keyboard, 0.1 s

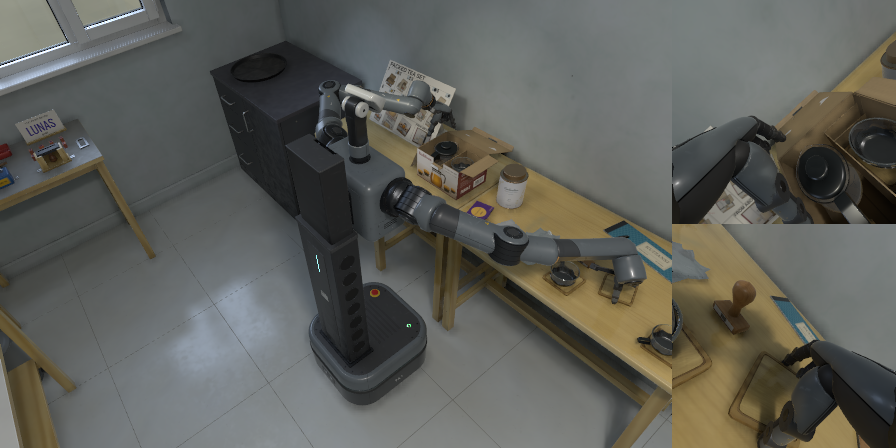R 771 1292 941, 6 100 -3, 67 -1 75, 65, tips 16 -8 123, 29 101 124, 6 45 64, -13 42 57. L 308 1102 1651, -1 100 0, -87 0 -49, 70, tips 17 13 122, 29 -104 124, 6 -43 75, -13 -40 66. Base. Camera 2055, -8 69 72, 99 11 0

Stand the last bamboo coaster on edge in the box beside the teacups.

R> r2 s1 x15
